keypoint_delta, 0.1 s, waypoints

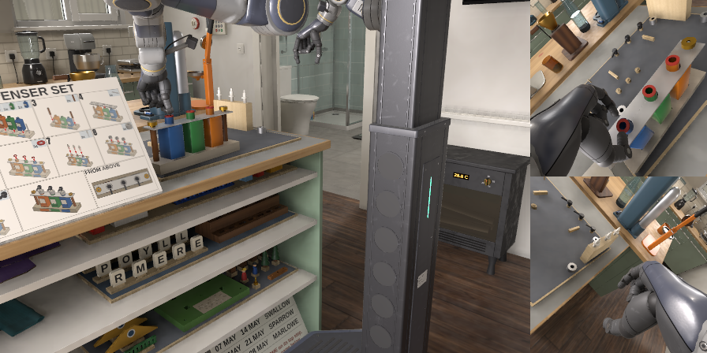R 145 112 1606, 0 100 0, -88 0 48, 36, tips 15 13 125, 15 84 125, 6 43 74, -10 40 66, -21 39 59. L -267 213 1184, 15 99 0, 43 -7 -90, 16, tips 17 -25 108, 18 -67 108, 6 -44 65, -10 -42 58, -22 -41 52. Base. Camera 1247, -1 32 95, 100 3 0

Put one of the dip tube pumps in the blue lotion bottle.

R435512507483500509515500493t500512500i500484500m500500500r500500500l500500499 L495456464504499494498500505t499504499i499494500m500501508r500501504l500500504 B500500500
